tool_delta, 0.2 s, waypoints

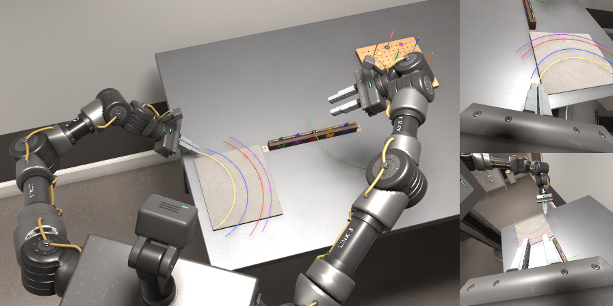R 284 1369 923, -81 59 -6, -8 0 100, 26. L -73 1654 959, 74 67 -7, -9 0 -100, 1. Base. Camera 2483, 2 87 50, 100 -2 0

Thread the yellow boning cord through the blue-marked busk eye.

R499500500 L499500499500500500513 B500500500
